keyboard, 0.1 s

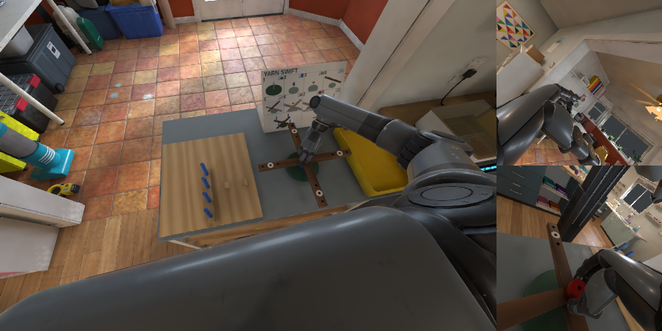R 258 675 409, -1 100 0, -56 0 -83, 32, tips 17 17 123, 25 67 124, 6 66 125, -13 40 66. L -537 5 204, -10 -1 100, 97 24 10, 96, tips 17 13 122, 29 -106 123, 6 -107 125, -18 -107 121. Base. Head -13 62. Camera 777, 0 88 48, 100 0 0

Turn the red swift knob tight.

R> e5 x16 thumb 0 -3 0 index 0 1 0
